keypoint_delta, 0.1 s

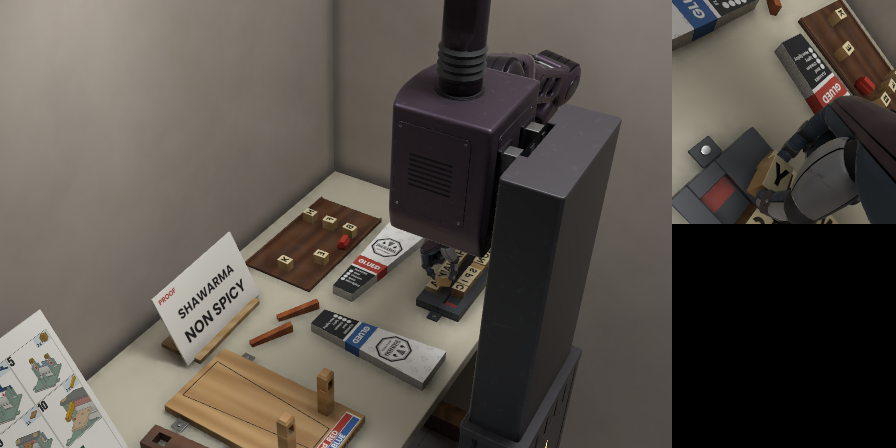R 206 1079 1305, 22 97 -8, -90 23 37, 14, tips 13 20 104, 13 55 105, 6 38 53, -8 35 48, -18 34 43. Base. Camera 1151, 0 59 81, 100 1 0

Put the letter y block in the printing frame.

R538507491464510503492500499t501513496i502487496r500501499l500501499 B500500500
